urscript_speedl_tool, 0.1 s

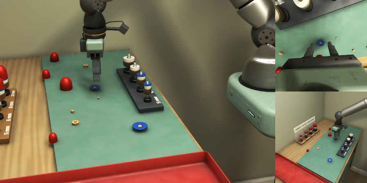R -128 508 1262, 1 100 0, 4 0 -100, 47. Camera 1435, 0 41 91, 100 1 0

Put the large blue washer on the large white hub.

speedl(in_tool([-0.026, -0.007, 0.047, 0.00, 0.00, 0.00]), a=5)
rq_move(147)
